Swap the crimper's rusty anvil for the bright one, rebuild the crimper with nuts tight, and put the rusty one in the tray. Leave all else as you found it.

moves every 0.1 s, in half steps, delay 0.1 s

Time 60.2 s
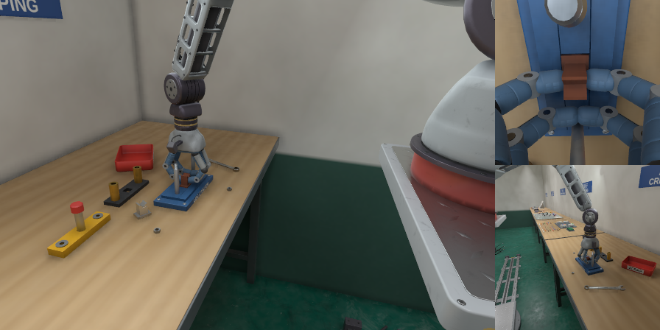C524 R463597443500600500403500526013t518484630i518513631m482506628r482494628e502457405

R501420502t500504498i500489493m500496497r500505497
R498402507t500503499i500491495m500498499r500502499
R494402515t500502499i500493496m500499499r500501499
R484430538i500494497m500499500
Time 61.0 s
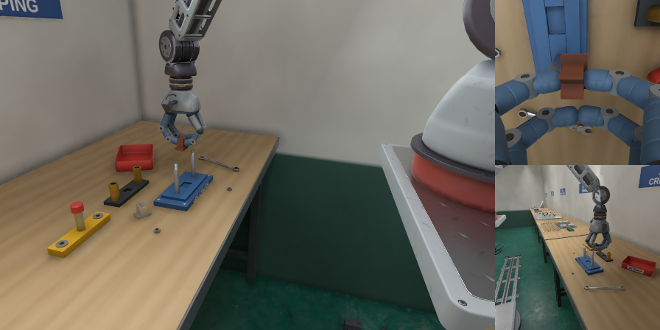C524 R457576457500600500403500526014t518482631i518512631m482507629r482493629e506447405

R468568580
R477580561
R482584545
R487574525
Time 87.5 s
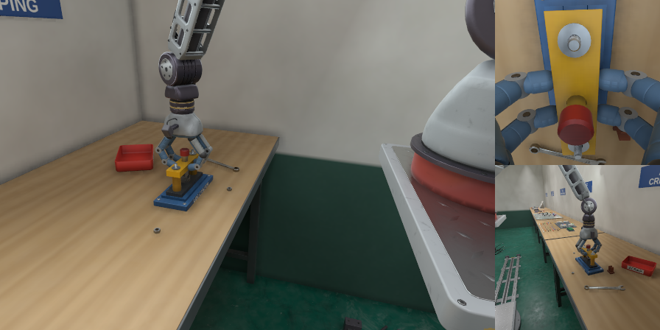C524 R462586438500600500403500525034t519474630i518524631m482524631r482475631e503446401

R500482500t500497500i500502499m500502499r500498500
R500464500t500494501i500506499m500506499r500495500
R500452500t500495500i500507499m500507499r500494500
R500458500t500498500i500505500m500504500r500496500
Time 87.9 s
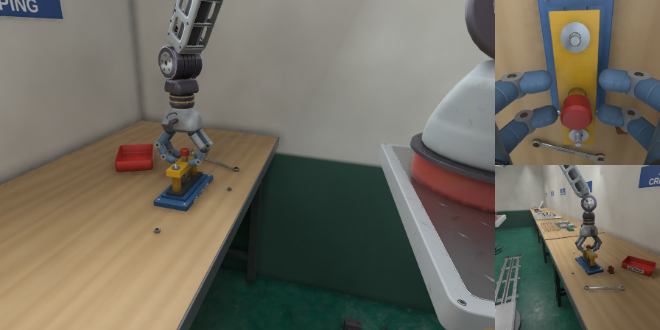C524 R462581438500600500403500525041t519470631i518527630m482527630r482472631e504444400

R502474499i500501501r500499500
hold
Ri500499500
hold
hold
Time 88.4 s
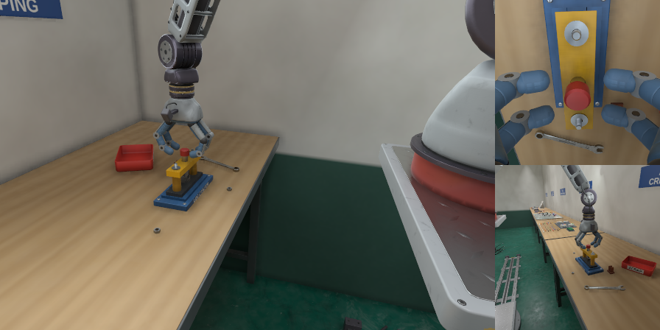C524 R462577438500600500403500525044t519470631i518530631m482530630r482470631e505440398

R507478502t500505500i500496500m500497500r500503500
R518460507500502500500t500508500i500493500m500493500r500507500
R544462514500504500500t500511500i500490500m500490500r500510500
R567490521500506500500t500510500i500490500m500489500r500512500
R586518527500508500500t500500499i500495498m500495498r500505498
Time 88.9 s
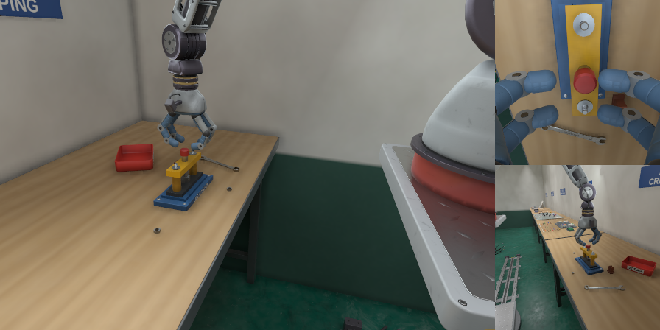C524 R466571439500600500404500526031t519477631i518524630m482525630r482475631e509435398

R592540527500508500500t500494500i500499500m500499500r500501500
R588558525500508500500t500496500i500498500m500499500r500501500
R577570521500508500500t500503500i500498501m500497501r500503501
R559584517500508500500t500506500
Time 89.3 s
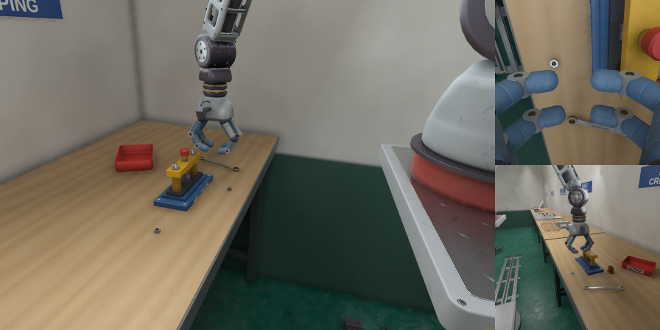C524 R483578445500600500405500531027t519476630i518519630m482520630r482480630e516435405

R543590513500508500500t500503499i500498499m500498499r500502499
R523580507t500507497i500489495m500490495r500510495
R512562503502504499500t500501500i500499500m500500501r500501500
R504534502i500499500m500499500r500501500
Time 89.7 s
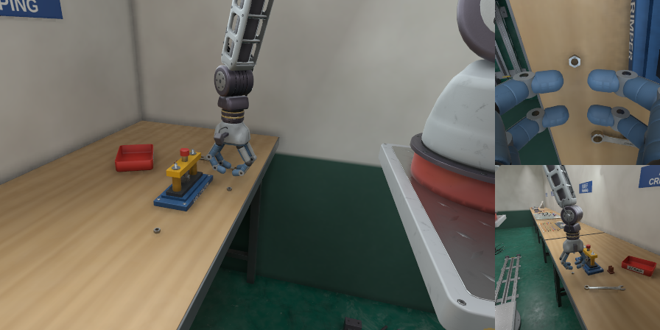C524 R493594448500600500407500536017t519482629i518515629m482515629r482485629e518447414

Rt500499502i500505503m500504503r500495503
hold
Rm500502501r500498501
hold
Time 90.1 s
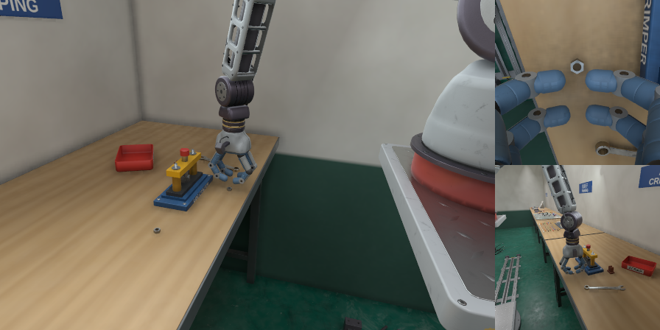C524 R493599448500600500407500537017t519483631i518515630m482515630r482484630e517450415

R499510498
R499528498500502500500
R500538497
R502532499500502500500
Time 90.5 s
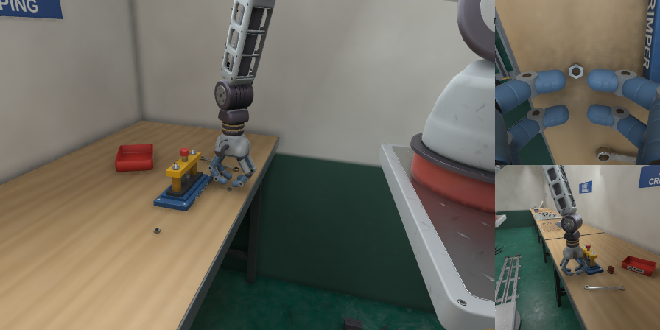C524 R493602448500600500407500538017t519483631i518516631m482516631r482484631e516452416

R500518500
R500508500
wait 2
Rt500504500i500497500m500497500r500503500
Rt500505500i500495500m500495500r500505500
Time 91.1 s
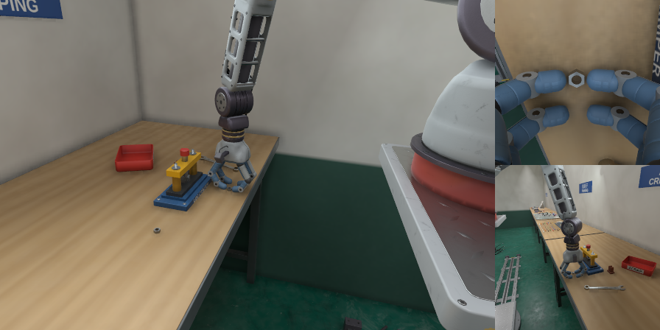C524 R493605447500600500408500538017t519483630i518516630m482516630r482484630e515456417

Rt500505500
Rt500504500i500495500m500495500r500505500
Rt500498500i500501500m500495500r500505500
Rm500495500r500505500
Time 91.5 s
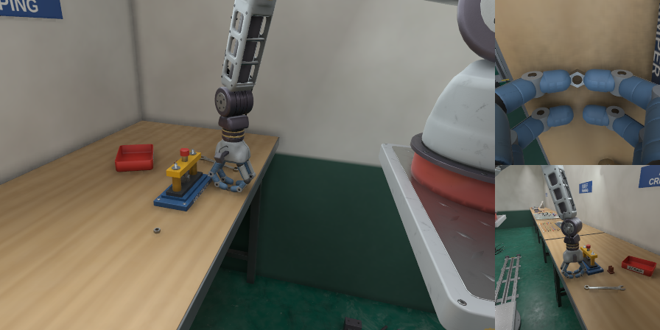C524 R493605447500600500408500538010t519488630i518513630m482512630r482489630e515456417

Rm500495500r500505500
Rm500495500r500504500
Rt500503500i500497499m500498499r500502499
Rt500504499i500495498m500497498r500503498
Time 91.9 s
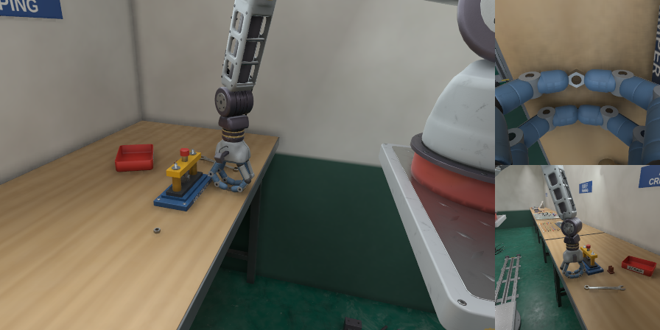C524 R493605447500600500408500538012t519486630i518514630m482506630r482493630e515456417

Ri500494498r500504497
R500498500t500503499m500496498r500504498
R497480500500496500500t500503499
R496454501500486500500
R484428505500474500500t500504498r500504498
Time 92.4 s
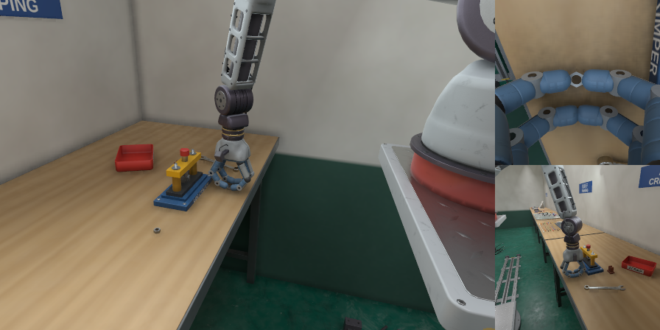C524 R493603447500600500407500537009t519487630i518512630m482506630r482494630e516455416

R467414510500464500500
R445410514499456498500
R429416520499450498500
R413428525500448500500
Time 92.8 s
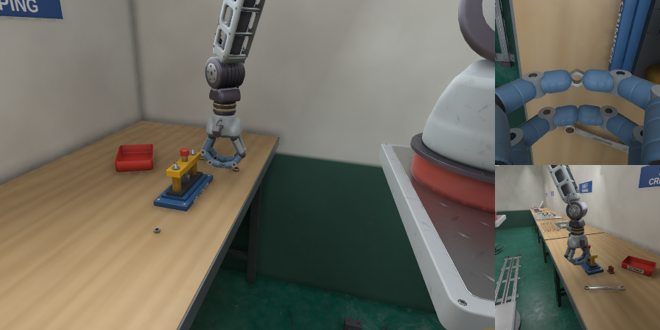C524 R485586450500600500401500511008t519488630i518512630m482506630r482494630e516444411

R404440526498448501500
R410460524500456500500
R432486517500470500500
R460502511500484500500
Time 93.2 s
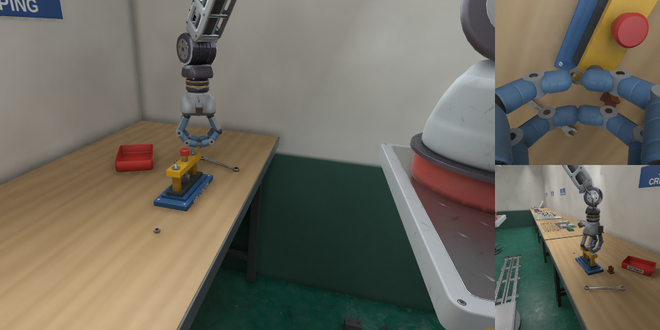C524 R467576454500600500402500478008t519488630i518512630m482506630r482494630e511443406

hold
hold
R500502500
R500502500
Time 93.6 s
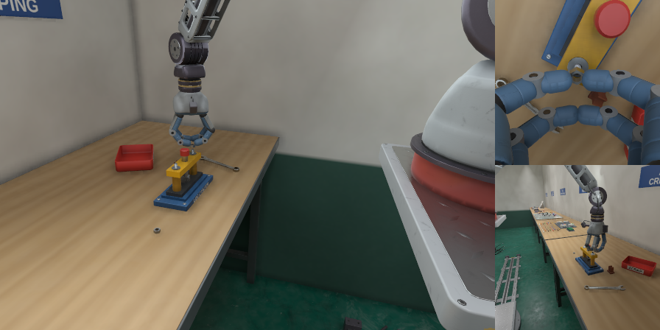C524 R464576455500600500404500474008t519488630i518512630m482506630r482494630e509446406

hold
hold
R500504500
R500506500
R500508500
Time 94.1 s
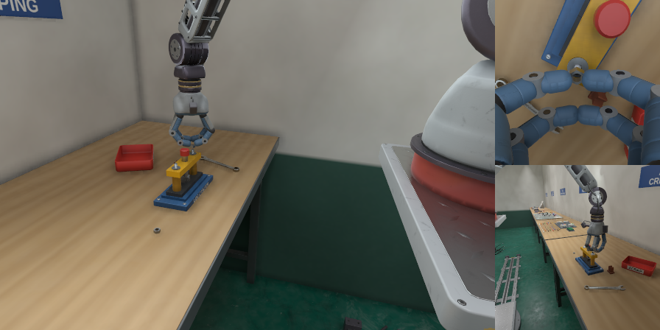C524 R464576455500600500404500474008t519488630i518512630m482506630r482494630e509446406

R500508500
R500508500
R498508501
R498506501
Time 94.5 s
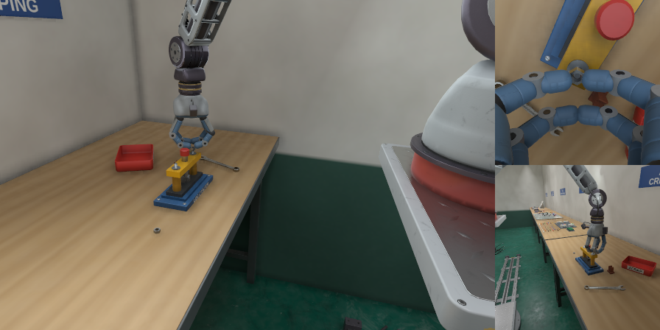C524 R464578455500600500403500474008t519488630i518512630m482506630r482494630e508447407

R500506500
hold
hold
hold
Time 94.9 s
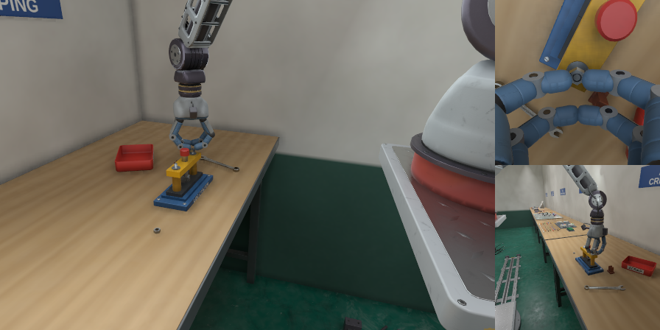C524 R464579455500600500403500474008t519488630i518512630m482506630r482494630e508448407

R500502500t500502499r500503498
R500504500t500501500i500499500m500499500r500501500
R500504500t500499500i500501500m500501500r500499500
R500504500
R497504510t500498500i500502500m500501500r500499500
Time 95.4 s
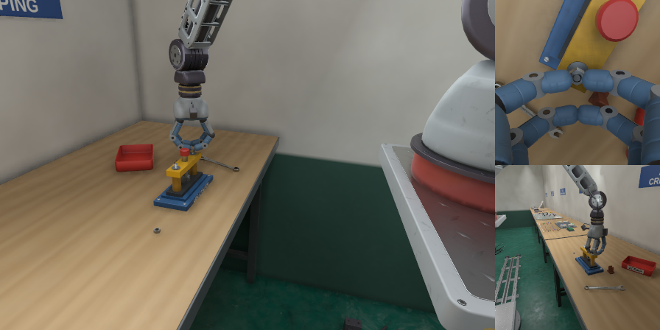C524 R464580455500600500403500474008t519488630i518512630m482507630r482493630e508448407

R493504518t500498500m500501500r500499500
R485502517t500496500i500504500m500503500r500497500
R480500503i500504500m500507500r500494500
R490498475t500498500i500502500m500507500r500493500
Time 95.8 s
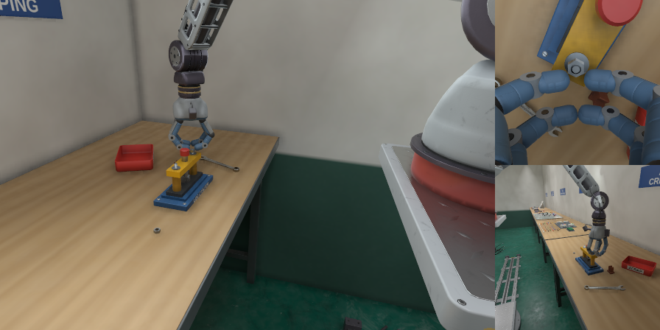C524 R463580458500600500403500474013t519486630i518514630m482508630r482492630e508451408

R507500454m500506500r500494500
R534502459t500502500
R538502491t500504499
R526500533
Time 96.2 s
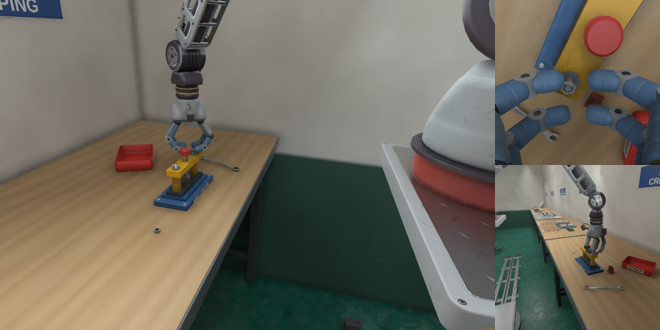C524 R463580452500600500404500474018t519483630i518516630m482515630r482485630e507447406

R498500550
R469502542
R461502515i500496500
R474502467
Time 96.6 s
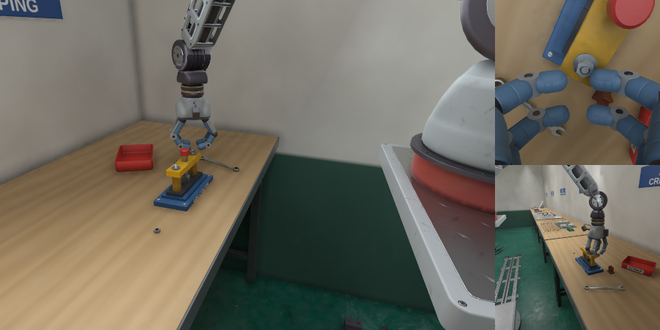C524 R465580459500600500404500474017t519484630i518517631m482516630r482484630e509450409

R501500449i500499500
R532502457t500501500
R539504485t500503499
R526500533
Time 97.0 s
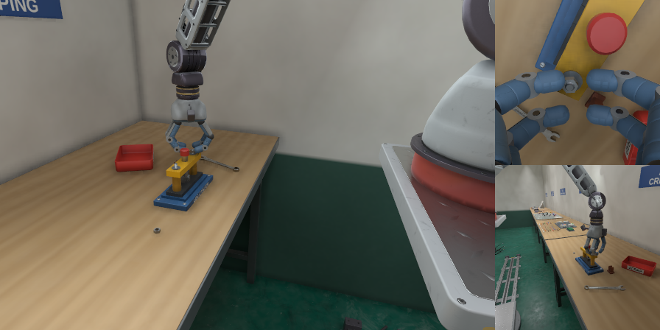C524 R463580452500600500404500473016t518483631i518516631m482516630r482484630e507448406

R498500550
R468500540i500499500
R463502514i500496499
R476500468
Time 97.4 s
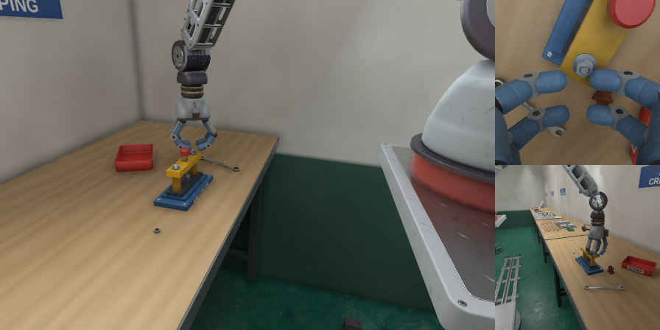C524 R464581459500600500404500474017t518484631i518517631m482516630r482484630e509450409

R501500449
R529502460
R538502491
R526500533
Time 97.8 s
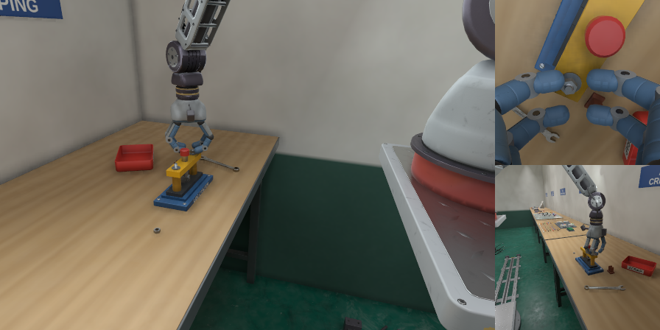C524 R463581452500600500404500474017t518483631i518516631m482516630r482484630e507448406

R498498552
R468500540
R461502515
R474502467
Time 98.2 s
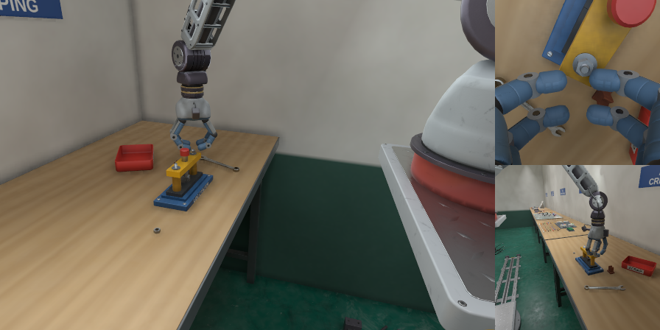C524 R465581459500600500404500474017t518484631i518517631m482516630r482484630e509451409

R502502450
R531502458
R539504485
R525500532
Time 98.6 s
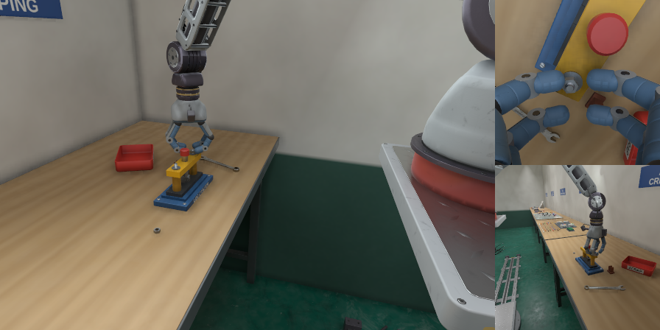C524 R463581452500600500404500474017t518483631i518516631m482516630r482484630e507448406

R499500551
R469500542i500499500
R463502514i500496499
R474500467
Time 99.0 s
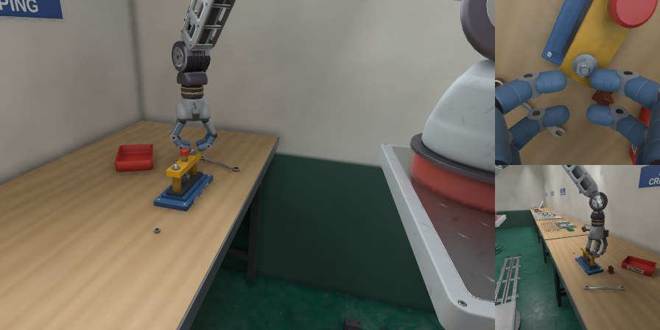C524 R465581459500600500404500474017t518484631i518517631m482516630r482484630e509451409

R501500449
R529500460
R537502492
R526502533
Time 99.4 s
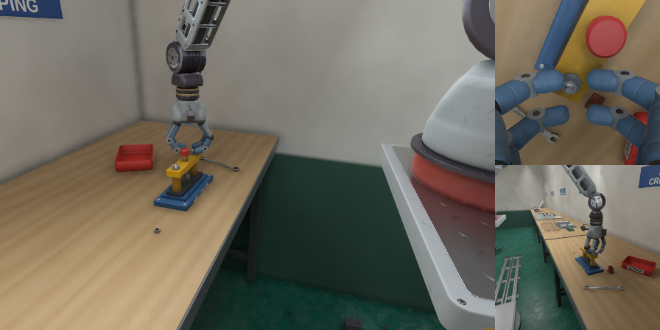C524 R463581452500600500404500474017t518483631i518516631m482516630r482484630e507448406

R499500551
R469498542i500499500
R459502516i500496499
R474500467
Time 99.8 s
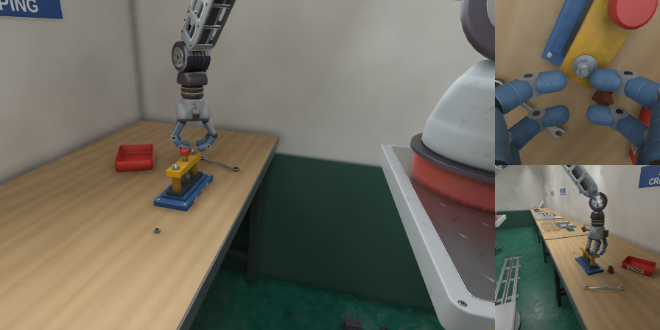C524 R465581459500600500404500474017t518484631i518517631m482516630r482484630e509451409

R501502449
R529502460
R536502487
R523500530
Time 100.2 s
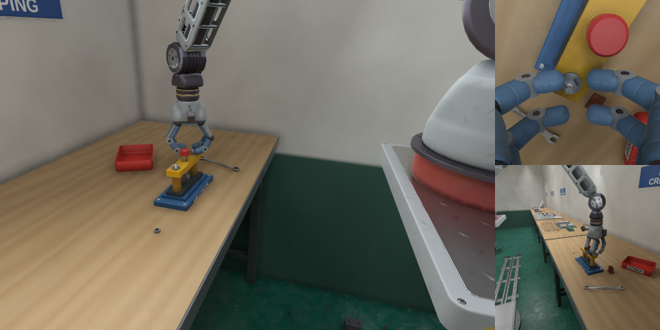C524 R463581452500600500404500474017t518483631i518516631m482516630r482484630e507448406

R500498548
R472500539
R469502509
R478500469
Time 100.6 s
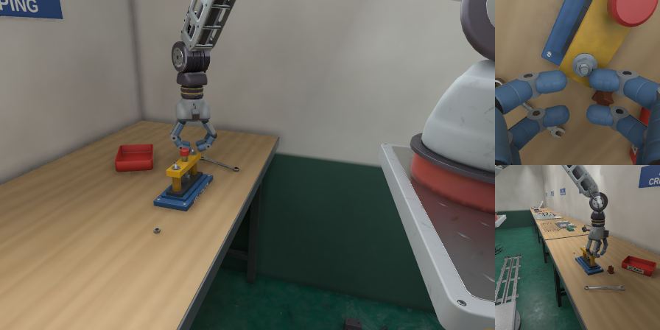C524 R464581459500600500403500474017t518484631i518517631m482516630r482484630e508451409

R503500452
R525500463
R529498492
R519498531
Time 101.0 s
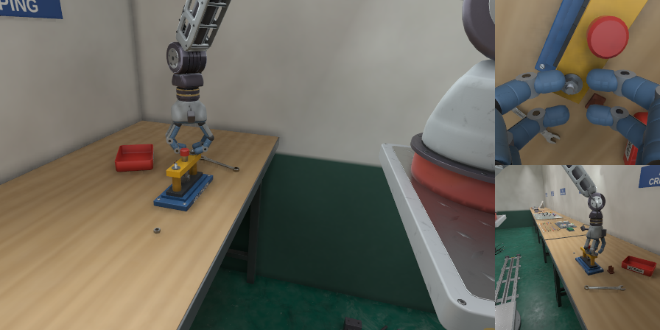C524 R464581452500600500404500474017t518483631i518516631m482516630r482484630e507448406

R498498547
R477502536i500498499
R472502506i500497498
R482500471i500499499
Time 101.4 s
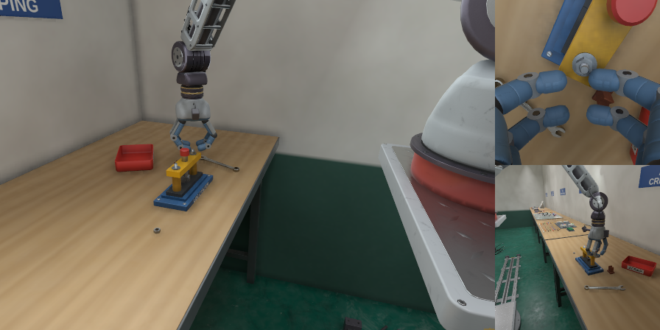C524 R464581459500600500403500474017t518484631i518517631m482516630r482484630e508451409

R502500453
R516500462
R514500492500502500500
R512502516500516500500
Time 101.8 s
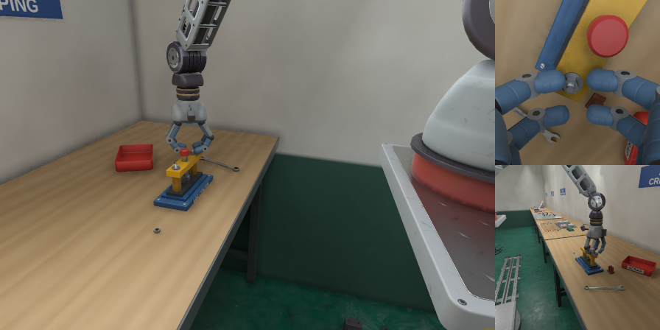C524 R463581452500600500404500474017t518483631i518516630m482516630r482484630e507448406

R504504522500532500500
R502504516500540500500
R505502506500540500500
R504500499500526500500
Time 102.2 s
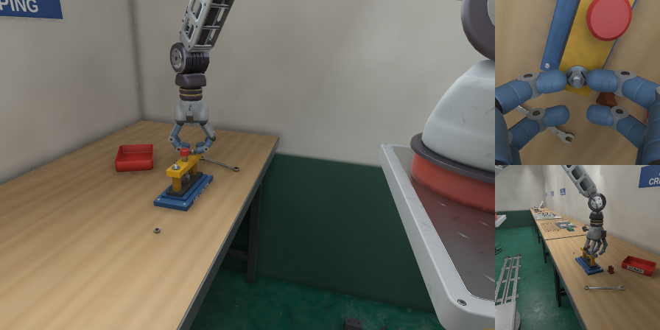C524 R465582455500600500400500491016t518484631i518516630m482516630r482484630e508449408

R502500499
hold
hold
R494500499500464500500
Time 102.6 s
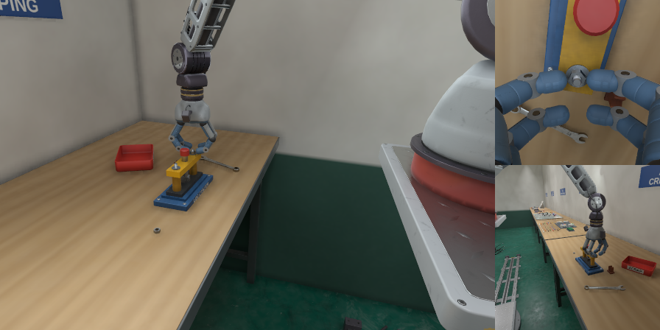C524 R465582455500600500400500503016t518484631i518516630m482516630r482484630e508449408

R489500499500428500500
R485500497500408500500
R486500495500412500500
R492500496500442500500
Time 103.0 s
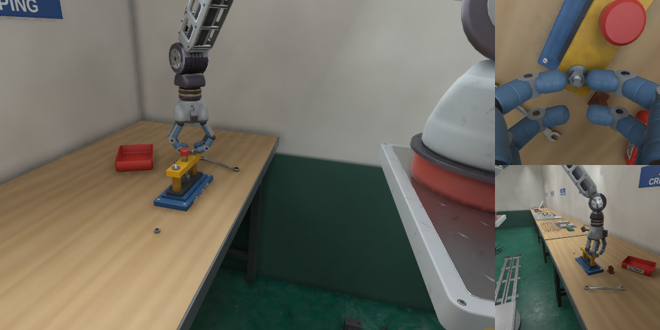C524 R464582455500600500407500464016t518484631i518516630m482516630r482484630e507450407

R498500497500476500500
R500500500
R500500500500500500500
hold
